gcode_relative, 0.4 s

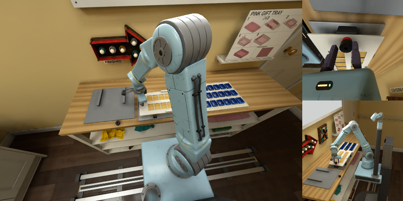R 425 191 79, 0 0 -100, 97 25 0, 38. Base. Camera 13 175 614, 59 -8 -80, -13 -99 0

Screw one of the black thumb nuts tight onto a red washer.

G91 G1 X-2.7 Y8.4 Z-0.4 A0.2 B-0.1 C31.8 S38.0
